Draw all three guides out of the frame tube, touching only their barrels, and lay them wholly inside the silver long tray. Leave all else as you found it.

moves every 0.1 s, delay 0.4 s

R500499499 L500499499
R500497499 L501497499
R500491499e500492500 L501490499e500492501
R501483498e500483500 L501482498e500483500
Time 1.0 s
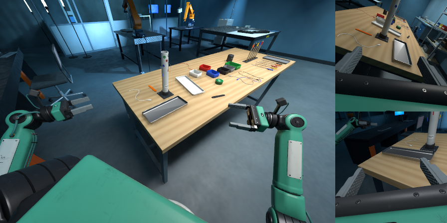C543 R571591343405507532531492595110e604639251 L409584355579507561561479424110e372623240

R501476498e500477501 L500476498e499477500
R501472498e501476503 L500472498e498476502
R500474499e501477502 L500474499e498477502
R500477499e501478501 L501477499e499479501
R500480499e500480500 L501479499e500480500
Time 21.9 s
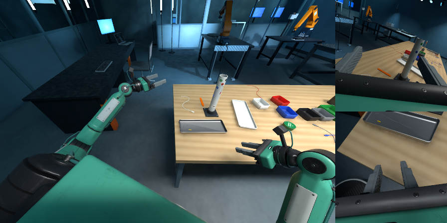C543 R583617316459568560582500557037e592653227 L499581407590493543542485410110e396623319

L552513483496507514500e524478530
L546513485497506514500e523477528
L540514487498505514500e522476525
L534514489499503513500e521475523
L528512490500502513500e518475520
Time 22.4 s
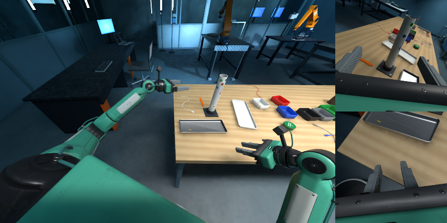C543 R583617316459568560582500557037e591653227 L532588399595516527529483406110e409614335

L523511493501501513500e517476518
L518510495501500512500e515477516
L514509497501499510500e513478514
L510508499502499510500e513479512
L508506500502498509500e510482509
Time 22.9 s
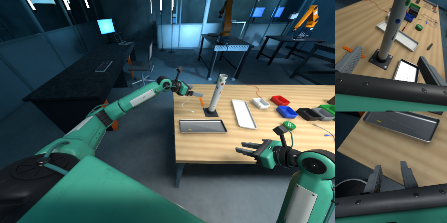C543 R583617316459568560582500557037e591653227 L549596394590539521528488405110e419601347

L506505501502498507500e509483508
L504504501502499506500e507486506
L502502502502499505500e506489505
L501502501501499504500
L500501500501499503500
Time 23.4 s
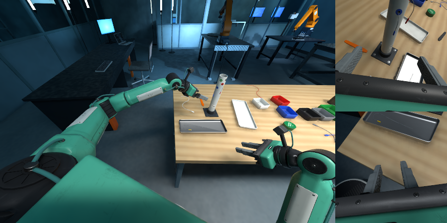C543 R582617316459568560582500557037e591653227 L555600394581553524531496405110e424590353

hold
hold
hold
hold
hold
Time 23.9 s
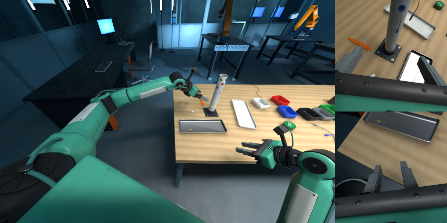C543 R582617316459568560582500557037e591652227 L556602395577558527533500406110e425587354

L500498498
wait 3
L504500501500500499460
L508502502500500499460
L514504503501500499460
L518505505501500499460
L515505505501500499460e515501502
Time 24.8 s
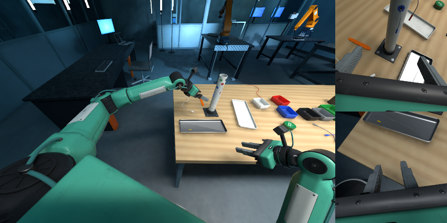C543 R583617316459568560582500557037e592652227 L556601395578557527533500406104e426587354

L510503503501499499479
L505500500
L502499499500500500500
hold
hold
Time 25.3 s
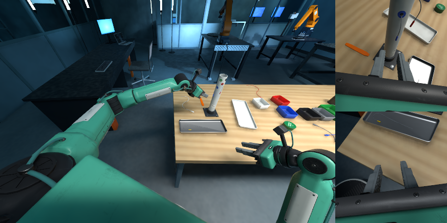C543 R582617316459568560582500557037e591653227 L564604398578556528533500406022e432588355

L502500499
L506502499
L512506500
L516508501500501500500
L519509501
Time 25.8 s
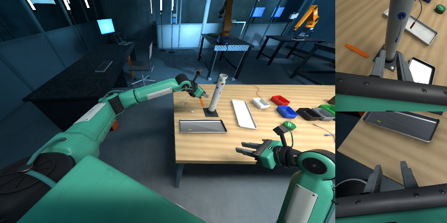C543 R582617316459568560582500557037e591653227 L565604398578556528533500406022e434588355

L518508502500501500500
L516506501
L513503501
L508500501
L505499501
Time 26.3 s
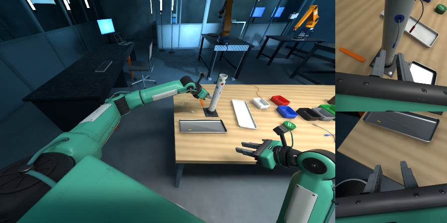C543 R582617316459568560582500557037e591653227 L573609399579556526532500405022e442590355

hold
hold
hold
hold
L499499499500500500478
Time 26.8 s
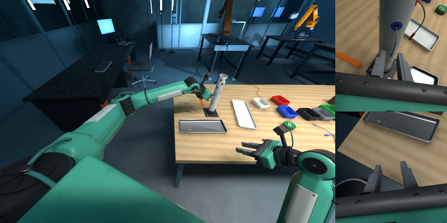C543 R582617316459568560582500557037e591653227 L577610400579556526532500405022e446590355

hold
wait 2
L500498498
L498495498
L495490497500499501500
L491484495
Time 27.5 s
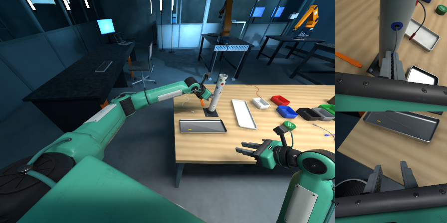C543 R582617316459568560582500557037e591653227 L577610400579556526532500405002e446590355

L489477492500498501500
L488469491500498501500
L488462492499497502500
L489455493499496502500
L491450493499495501500
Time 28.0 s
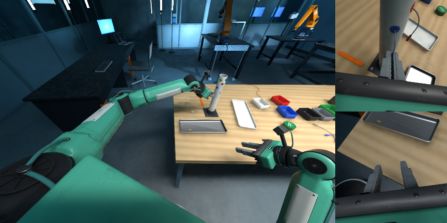C543 R582617316459568560582500557037e591653227 L574604398578557528533500406002e443587356

L491447493499494501500e500471505
L491446493499494502500e503468505
L491446493500495502500e504469504
L492447493500495501500e507471503
L491449492499494501500e506470502
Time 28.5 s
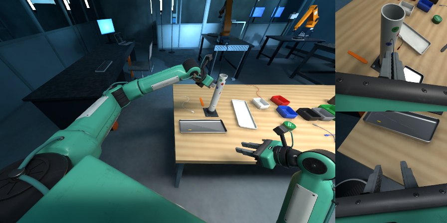C543 R582617316459568560582500557037e591653227 L569581395574559533541500409002e441576358

L488454490499494502500
L485464486499495502500
L482475483499495501500
L480492481499494501500
L478508479498493502500
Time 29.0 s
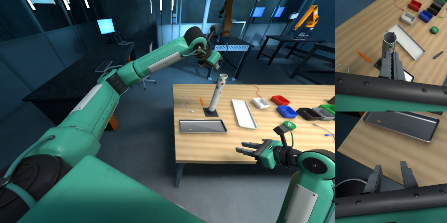C543 R582617316459568560582500557037e591652227 L564554391568562539550500413002e442559360

L478525479498491502500
L478536480499489502500
L478543480499488502500
L479545480498487502500
L479546480498487502500
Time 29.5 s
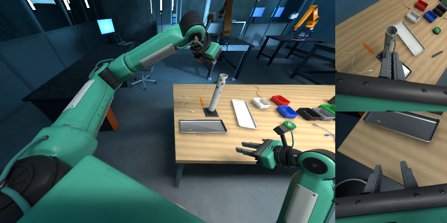C543 R582617316459568560582500557037e591652227 L553553382561565546560500420002e436557359

L479547480498487502500
L478546480498486501500e494519497
L478546480498486501500e495519497
L479544481498487502500e498521497
L482541483498489502500e499521497
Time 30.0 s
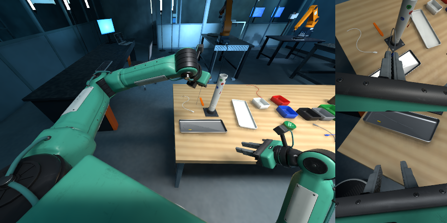C543 R583617316459568560582500557037e591652227 L542577371547568557577500436002e429567358

R500499499 L486530487499491501500e501516497
L490519491500494501500e501511498
L496508494e500505500
L499503497
hold
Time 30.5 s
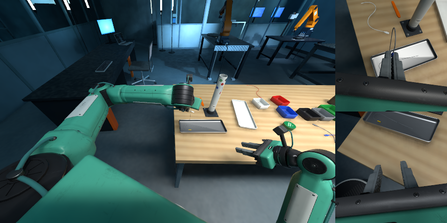C543 R583617316459568560582500557037e591653227 L531599363532571563589500455002e427578357

hold
hold
hold
L500504499499500500500
L501511498498500500500
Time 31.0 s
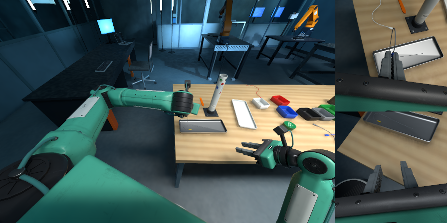C543 R583617316459568560582500557037e591652227 L530602362530571564590501457002e427578356

L503521498497501501500
L507529498496502501500
L517532498496503501500
L526532499496503502500
L534530499497504502500e528511501
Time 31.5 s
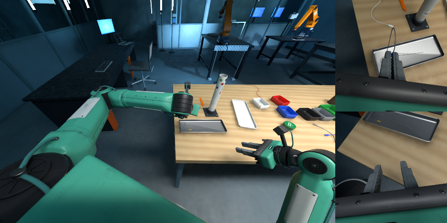C543 R583617316459568560582500557037e591653227 L531606362530573562590500457002e427581356

L538529500497505502500
L541528501497505502500
L542527501497504502500
L541526501497504501500
L539525501497504501500
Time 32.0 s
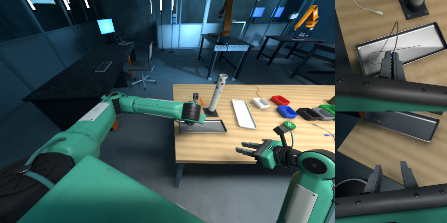C543 R582617316459568560582500557037e591653227 L546624361531578554587500451002e439588356

L535523500498504501500
L530521499498504501500
L521518499498503501500
L514515499498501501500
L507510499
